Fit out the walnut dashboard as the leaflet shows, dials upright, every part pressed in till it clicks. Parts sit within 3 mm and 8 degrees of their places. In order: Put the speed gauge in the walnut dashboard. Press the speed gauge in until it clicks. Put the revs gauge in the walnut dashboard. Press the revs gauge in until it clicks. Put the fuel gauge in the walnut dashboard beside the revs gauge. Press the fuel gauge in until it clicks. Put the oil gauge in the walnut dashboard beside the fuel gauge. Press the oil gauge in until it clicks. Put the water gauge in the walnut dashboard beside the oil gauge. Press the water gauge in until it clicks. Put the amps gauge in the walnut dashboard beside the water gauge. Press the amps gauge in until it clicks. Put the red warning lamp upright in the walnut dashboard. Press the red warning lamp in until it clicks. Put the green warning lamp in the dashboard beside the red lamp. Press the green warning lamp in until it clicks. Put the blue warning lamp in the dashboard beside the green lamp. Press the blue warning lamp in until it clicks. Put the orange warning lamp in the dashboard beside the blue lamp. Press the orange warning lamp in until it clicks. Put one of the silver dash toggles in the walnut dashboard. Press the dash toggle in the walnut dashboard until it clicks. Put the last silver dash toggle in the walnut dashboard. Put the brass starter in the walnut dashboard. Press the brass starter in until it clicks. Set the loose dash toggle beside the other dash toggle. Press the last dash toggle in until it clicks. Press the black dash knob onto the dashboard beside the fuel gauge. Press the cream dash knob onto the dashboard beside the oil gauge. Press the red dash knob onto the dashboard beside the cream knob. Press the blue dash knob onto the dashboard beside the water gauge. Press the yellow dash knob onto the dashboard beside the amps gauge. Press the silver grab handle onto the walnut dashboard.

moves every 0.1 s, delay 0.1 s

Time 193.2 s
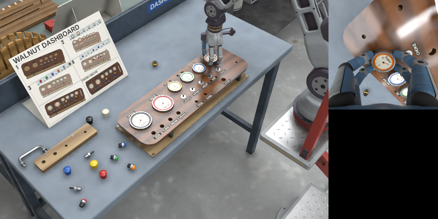C548 R549772571499600500522500402044t519471647i518530646m482532646r482469646e598640530

Rt500495500i500505500m500504500r500496500
Rt500494499i500505500m500505500r500495500
Rt500495500m500503500r500497500
Rt500503500i500498500m500498500r500502500
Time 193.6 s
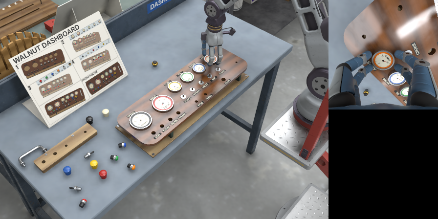C548 R549772571499600500522500402054t519465646i518535646m482536646r482465646e598640530

R499497499501500499500t500508500i500493500m500493500r500507500
R499494499t500511500i500490500m500490500r500510500
R499493499500500499500t500511500i500488500m500489500r500511500
R499495500t500511500i500488500m500489500r500512500
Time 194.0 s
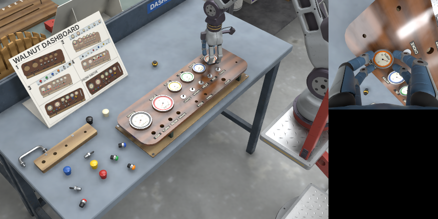C548 R549770571500600500522500402034t519476646i518526646m482527646r482474646e599639529

Rt500505500i500490500m500489500r500511500
R500501500t500505500i500495500m500496500r500505500
Ri500496500m500496500r500504500
Ri500497499m500497499r500503499
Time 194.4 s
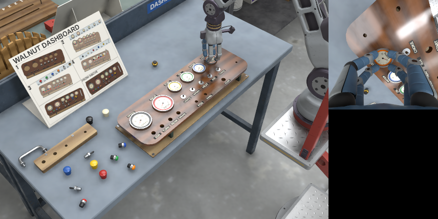C548 R549770571500600500522500402018t519484646i518517647m482519646r482483646e598639529

R500501500t500507497i500489496m500489496r500511496
R500502501t499500500i500499500m500498500r500501500
R500503500t500502499i500497499m500498499r500503499
R500504500t500497501i500505502m500503502r500495502
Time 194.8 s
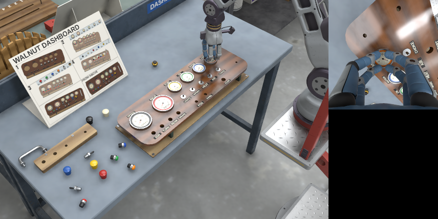C548 R549771571500600500522500402010t518486646i518512645m482513645r482488645e598639529

R500505500t500498501
R501507500m500502502r500496502
R501509500t500497502i500504502r500496502
R501510500i500505502m500503502r500495502
Rt500496502r500494502
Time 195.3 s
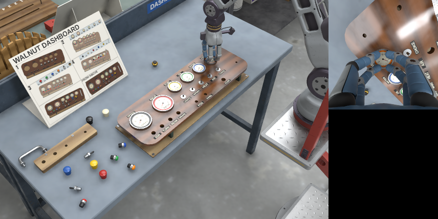C548 R549771571500600500522501402010t519487646i518512646m482513646r482487645e598640529

Ri500506503m500504503r500494503
Rt500495503r500493503
Rt500494503i500507503m500505503r500492503
R500508500t500492503i500510503m500507503r500490503
R500500499t500488503i500513503m500510503r500487503
R500491499t500487503i500514503m500512503r500486503
R500487500t500492501i500509501m500510502r500489502
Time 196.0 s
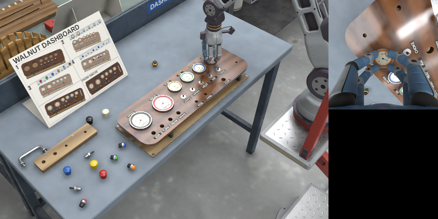C548 R549769571500600500522500402031t519477649i518523648m482521648r482477648e599639528

R500488500t500502499i500499499m500500499r500501499
R500494500t500505498i500495498m500496498r500506498
Rt500505498i500494498
Rm500497499r500504499
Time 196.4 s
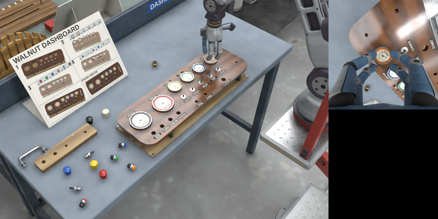C548 R549766571500600500522500402026t519479647i518521647m482521647r482479647e600638527

hold
B500501500
B500505500
B500512500
B500521500
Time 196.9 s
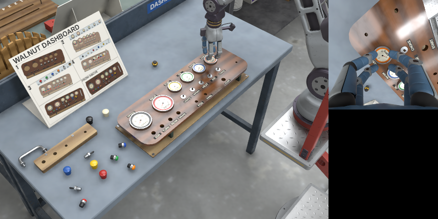C548 R548766570500600500522500402024t519480646i518520646m482520647r482480647e599638525

B500530500
B500538500
B500546500
B500552500
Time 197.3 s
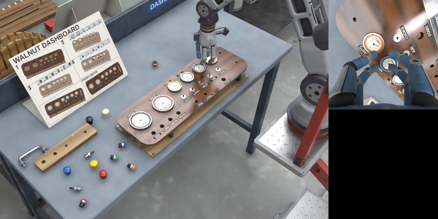C548 R538766560500600500522500402024t519480646i518520646m482520647r482480647e588638514

B500557500
B500562500
B500566500
B500568500
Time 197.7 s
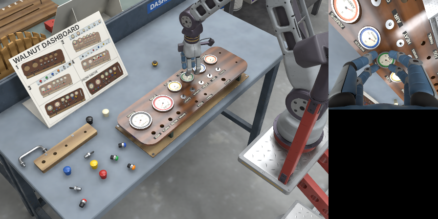C548 R520766541500600500522500402024t519480646i518520646m482520647r482480647e569638495

B500569500
B500569500
B500569500
B500567499
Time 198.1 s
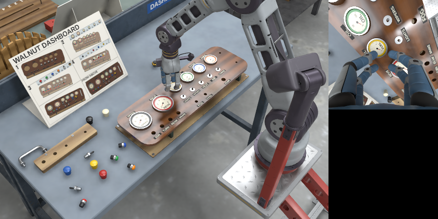C548 R499766519500600500522500402024t519480646i518520646m482520647r482480647e548638473

B500564499
B500560500
B500555500
B500549500
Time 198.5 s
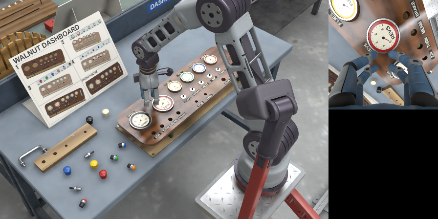C548 R480766500500600500522500402024t519480646i518520646m482520647r482480647e530638454

B500542500
B500534500
B500526500
B500517500
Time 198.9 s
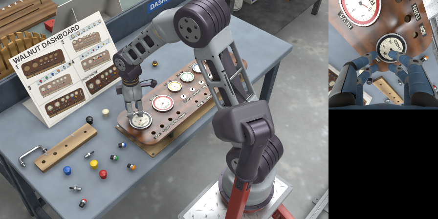C548 R468766487500600500522500402024t519480646i518520646m482520647r482480647e519638443

B500509500
hold
hold
R500500499
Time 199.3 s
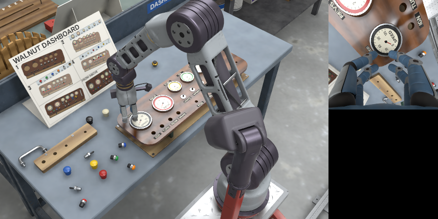C548 R466766485500600500522500402024t519480646i518520646m482520647r482480647e517638441

R496497492500497500500
R492495483501493500500
R486497469501488501500
R481502458501484501500
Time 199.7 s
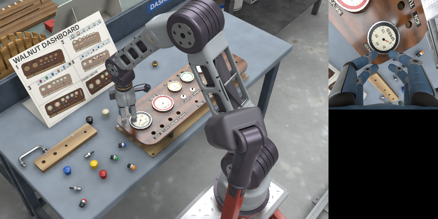C548 R464765480500600501529501404024t519480646i518520646m482520647r482480647e517636437

R478506452502481501500
R477507451502480501500
R477508450501480501500
R477510450501480502500
